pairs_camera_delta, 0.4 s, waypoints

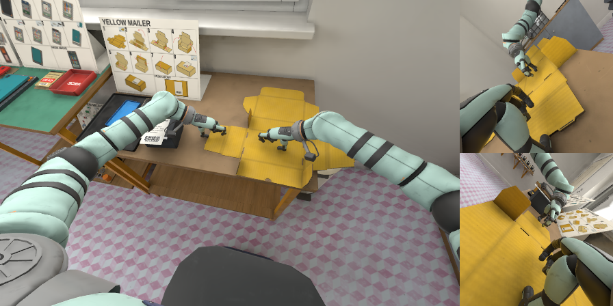R 144 -26 622, -12 43 89, -90 -42 8, 31, tips 12 10 91, 13 69 91, 6 37 62. L -53 -62 658, 33 50 80, -94 11 32, 32, tips 12 -8 91, 13 -70 92, 5 -37 63. Base. Head 14 45. Camera 1244, -6 -51 -85

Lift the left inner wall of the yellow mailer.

R: position x=+0 y=+3 z=+5 rotation rx=+0.0 ry=-0.4 rz=+0.2 grip=+1 thumb thumb_x=+1 thumb_y=-1 thumb_z=+0 middle middle_x=+0 middle_y=+0 middle_z=+0 | L: position x=+6 y=+0 z=-1 rotation rx=-0.1 ry=+0.9 rz=-0.6 grip=-1 thumb thumb_x=+1 thumb_y=-2 thumb_z=-1 index index_x=+0 index_y=+0 index_z=+0 middle middle_x=+1 middle_y=+0 middle_z=+0 | base forward=+0 left=+0 turn_left=+0.0 | head pan=-0.1 tilt=+0.0
